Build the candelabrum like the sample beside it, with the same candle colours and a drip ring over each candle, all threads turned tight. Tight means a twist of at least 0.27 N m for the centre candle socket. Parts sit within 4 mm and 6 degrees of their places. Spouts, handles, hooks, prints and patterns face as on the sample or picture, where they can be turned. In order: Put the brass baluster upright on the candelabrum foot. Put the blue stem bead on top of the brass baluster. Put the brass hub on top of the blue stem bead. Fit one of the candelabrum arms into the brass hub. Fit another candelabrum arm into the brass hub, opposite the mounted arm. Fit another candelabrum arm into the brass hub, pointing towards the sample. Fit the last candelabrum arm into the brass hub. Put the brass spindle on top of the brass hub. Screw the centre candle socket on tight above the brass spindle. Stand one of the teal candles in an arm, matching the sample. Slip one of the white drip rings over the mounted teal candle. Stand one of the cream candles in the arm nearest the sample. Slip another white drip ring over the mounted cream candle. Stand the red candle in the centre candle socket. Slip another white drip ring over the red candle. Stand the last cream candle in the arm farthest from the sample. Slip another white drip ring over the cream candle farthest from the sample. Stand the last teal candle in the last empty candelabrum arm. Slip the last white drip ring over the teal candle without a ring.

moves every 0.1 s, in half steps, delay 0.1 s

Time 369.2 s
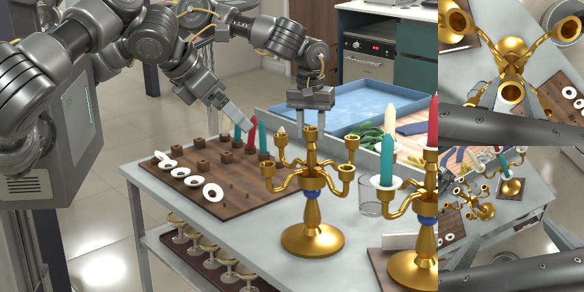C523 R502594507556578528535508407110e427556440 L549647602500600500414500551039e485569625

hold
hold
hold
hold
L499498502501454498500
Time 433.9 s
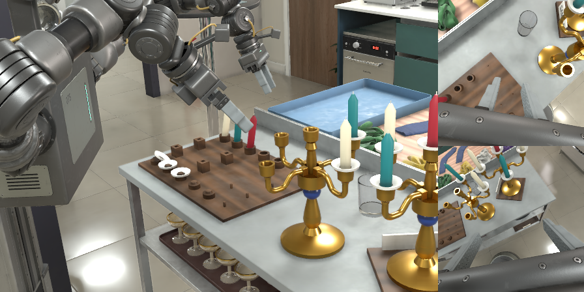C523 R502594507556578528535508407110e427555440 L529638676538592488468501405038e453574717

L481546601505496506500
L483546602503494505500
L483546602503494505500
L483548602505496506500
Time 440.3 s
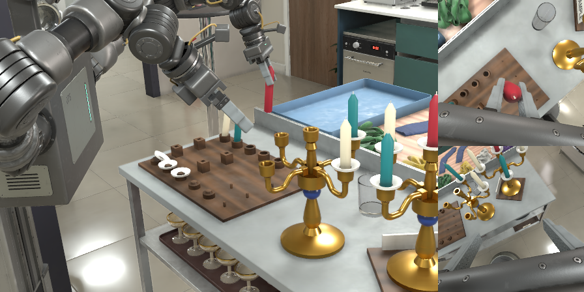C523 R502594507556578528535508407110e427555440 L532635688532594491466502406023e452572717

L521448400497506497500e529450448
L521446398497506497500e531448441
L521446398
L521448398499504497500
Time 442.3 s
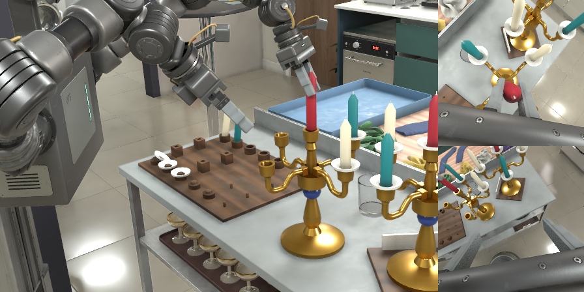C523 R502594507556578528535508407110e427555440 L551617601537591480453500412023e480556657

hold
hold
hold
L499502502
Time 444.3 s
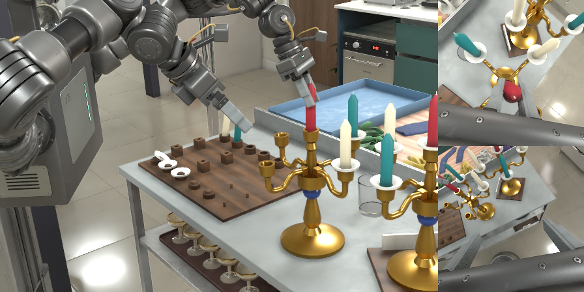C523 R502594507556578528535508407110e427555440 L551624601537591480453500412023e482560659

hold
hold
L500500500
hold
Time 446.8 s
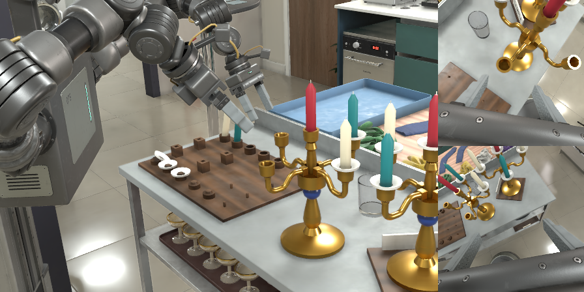C523 R502594507556578528535508407110e427555440 L519642636539588475447499415079e465570704

L443552581497504497500e424550581
L443552581499504497500
L442550578499506497500
L442550578497506497500
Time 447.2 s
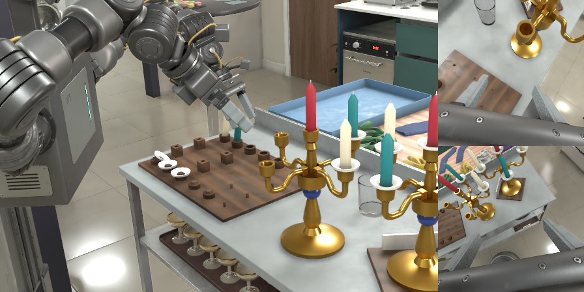C523 R502594507556578528535508407110e427555440 L507653653541587472444499417079e449582722

L443552581497504497500
L443552581499504497500
L444552579499506497500
L442552578497506497500
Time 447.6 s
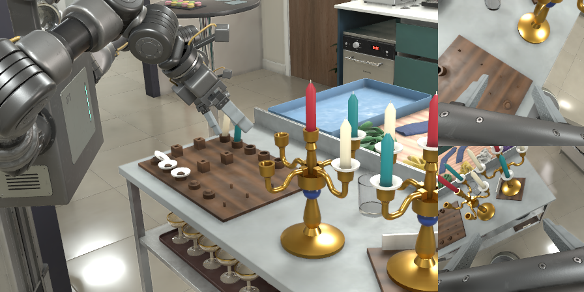C523 R502594507556578528535508407110e427555440 L495664670542585469441499419079e427596735

L442550578497504497500
L442552578499504497500
L439554575499504496500e387548500
L436556570497506495500
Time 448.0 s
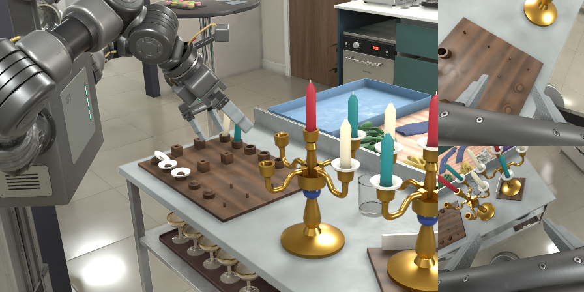C523 R502594507556578528535508407110e427555440 L483675686542584466438499421079e403607739

L432558565497506495500
L428558561499504497500
L424560554499504497500
L422562547499506496500e417522476
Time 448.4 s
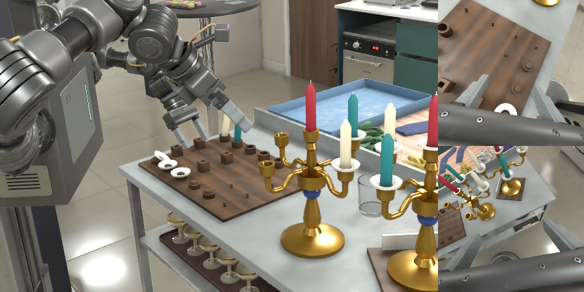C523 R502594507556578528535508407110e427555440 L468687700544582462436499424079e381615737

L424564543497504495500e428522475
L430564537497504497500e444518478
L455558522e474514488
L483548507e499512497
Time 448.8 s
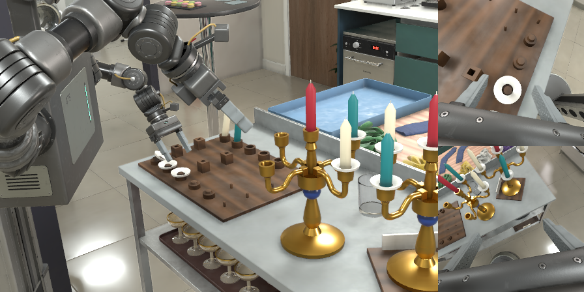C523 R502594507556578528535508407110e427555440 L452702708545580459433500426079e365619732

L499528502e506510500
L502510501e504502501
hold
hold
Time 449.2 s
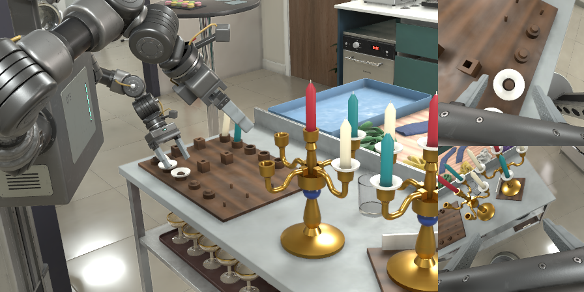C523 R502594507556578528535508407110e427555440 L452706708544580459433500426079e366620732

hold
hold
hold
L503500499
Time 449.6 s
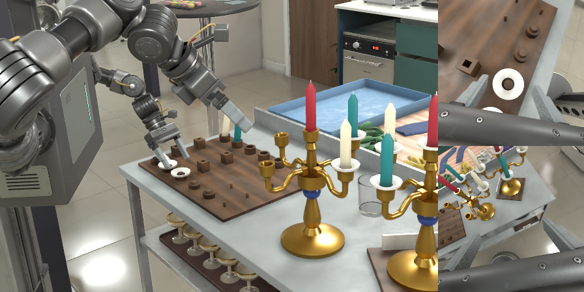C523 R502594507556578528535508407110e427555440 L452706708544580459433500426079e366620732

hold
hold
hold
L504514499
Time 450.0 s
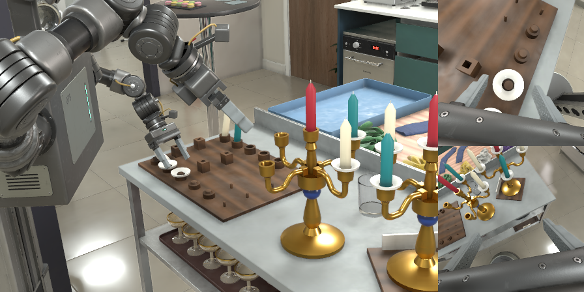C523 R502594507556578528535508407110e427555440 L452706708544580459433500426079e366620732

L509528499
L510536495
L508536496e513522500
L505530497e497544489
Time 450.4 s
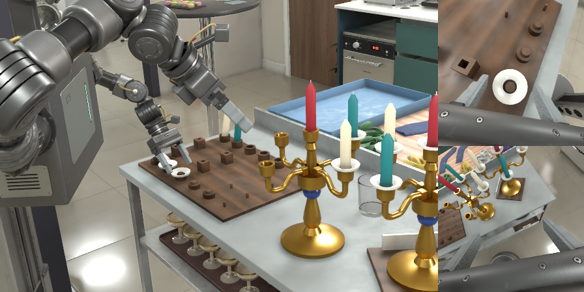C523 R502594507556578528535508407110e427555440 L454711708544580459433500426079e370622733

L503522497e486560479
L500512494e489546482
Le496518492
hold
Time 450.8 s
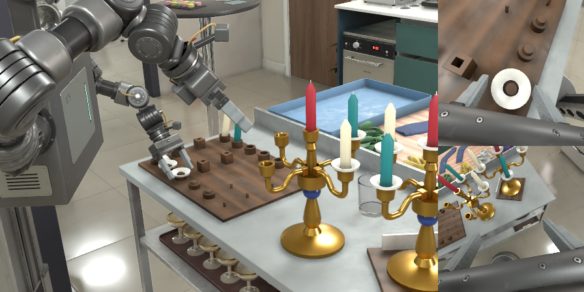C523 R502594507556578528535508407110e427555440 L454715707544580459433500426079e368632730

L502500501500500500497
hold
hold
L498500499500500500497
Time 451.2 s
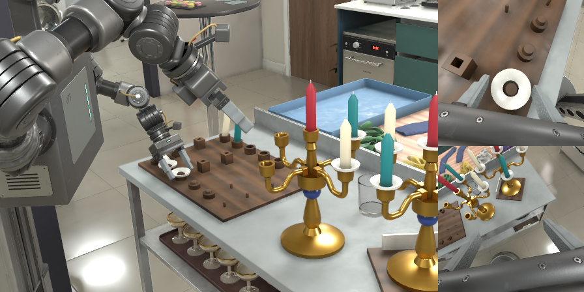C523 R502594507556578528535508407110e427555440 L455715707544580459433500426076e368632730

hold
L500500500500500500497
hold
L500500500500500500497
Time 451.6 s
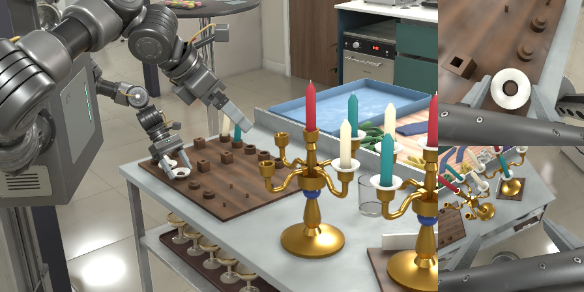C523 R502594507556578528535508407110e427555440 L455715707544580459433500426070e368631730

hold
L500500500500500500497
hold
L500500500500500500497
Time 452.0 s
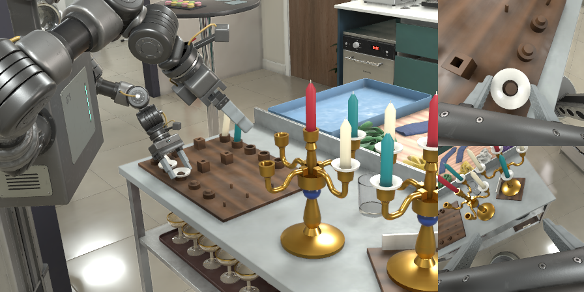C523 R502594507556578528535508407110e427555440 L455715707544580459433500426065e368631730

hold
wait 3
L500476500
L501452498
L512438489
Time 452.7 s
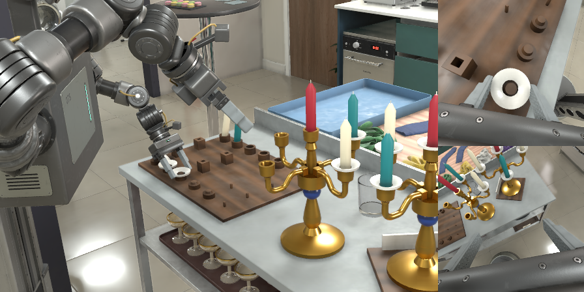C523 R502594507556578528535508407110e427555440 L455714707544580459433500426064e368631730

L524434476e506480508
L542428461e524486512
L555426450e541486517
L563424444e558478522
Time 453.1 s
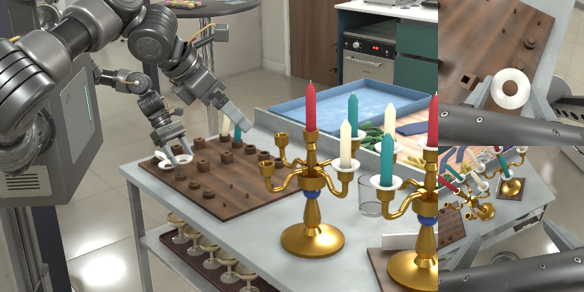C523 R502594507556578528535508407110e427555440 L461698701544580460433500426064e372625733

L562424442500502500500e570472524
L562422442
L562424444e581446523
L562424444
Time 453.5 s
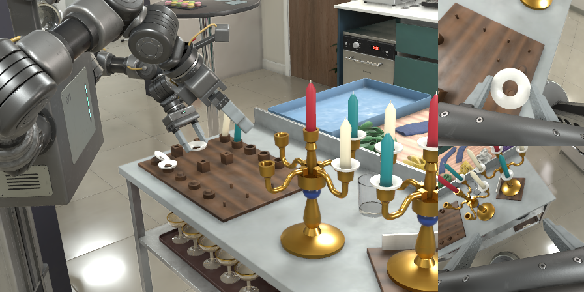C523 R502594507556578528535508407110e427555440 L472684691544580460432500426064e383620736

L560426441
L562424442
L562424444
L562424444
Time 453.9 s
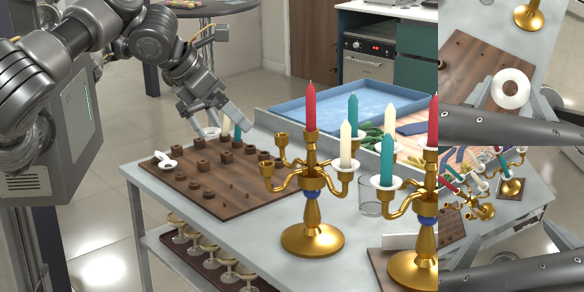C523 R502594507556578528535508407110e427555440 L485668679544580459432500426064e402608739

L560424441
L560424441
L562422442e584428474
L562424444e577426468
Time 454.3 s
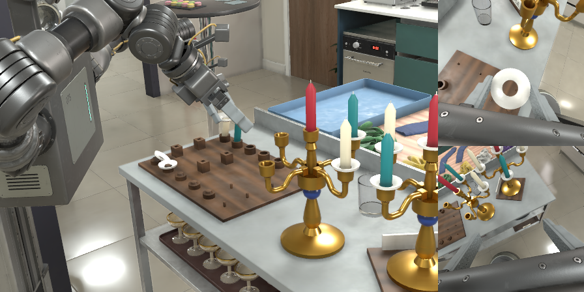C523 R502594507556578528535508407110e427555440 L498653667544580459432500426064e422595736

L562424444
L560424443
L562424444
L562426444
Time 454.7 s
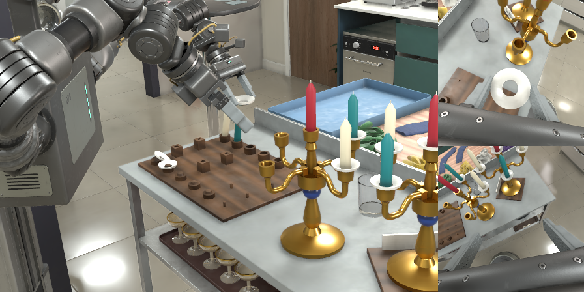C523 R502594507556578528535508407110e427555440 L511636655544580459432500426064e438580728

L562424444
L560422443e551438438
L560424443e547440435
L561426439e547446431
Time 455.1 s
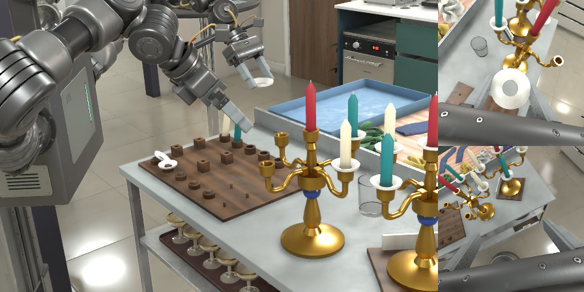C523 R502594507556578528535508407110e427555440 L524621643544580459432500426064e450568716

L560432435e546452426
L559444426e548458421
L557456417e550464413
L552474407500502500500e551474409
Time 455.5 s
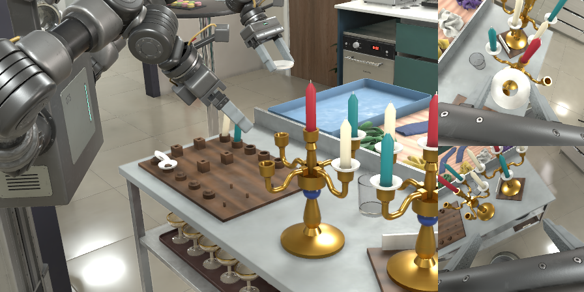C523 R502594507556578528535508407110e427555440 L538606627544580459432500427064e463555695

L548486400e550484409
L542496406e543492415
L534504416e537498423
L523516446
